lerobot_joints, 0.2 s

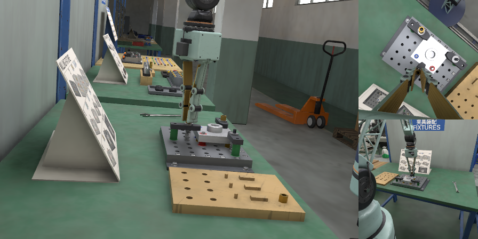R joints -8 41 107 0 32 158, 770 110 102, -1 0 -100, -50 87 0, 16. Torso joints 161. Camera 944 1317 351, -12 -97 -22, -99 10 10
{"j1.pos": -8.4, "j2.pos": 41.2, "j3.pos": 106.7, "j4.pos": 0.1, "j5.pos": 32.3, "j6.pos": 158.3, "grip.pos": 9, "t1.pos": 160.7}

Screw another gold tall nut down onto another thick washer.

{"j1.pos": -8.5, "j2.pos": 41.1, "j3.pos": 107.1, "j4.pos": -0.2, "j5.pos": 31.6, "j6.pos": 166.6, "grip.pos": 18, "t1.pos": 160.7}
